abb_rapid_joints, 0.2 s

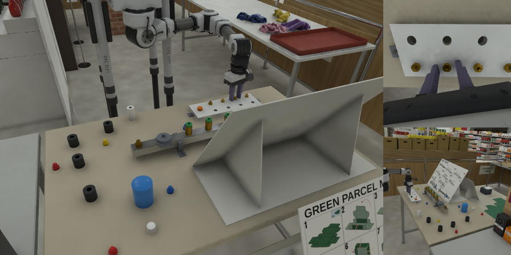R joints -106 91 90 117 90 90 156, 532 325 878, 0 1 -100, 23 -97 -1, 33. Torso joints 620. Base. Camera 1413 -265 1482, -73 32 -60, 39 92 2
MoveAbsJ [-106.4,90.8,90.3,117.2,89.9,89.5,156.0], vmax, fine, tool0;
g_MoveTo 32.8;
Set_torso [620.2];
Set_base [0.0,0.0,0.0];

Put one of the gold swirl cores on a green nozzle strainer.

MoveAbsJ [-106.4,90.8,90.3,117.2,90.0,89.5,156.0], vmax, fine, tool0;
g_MoveTo 8.8;
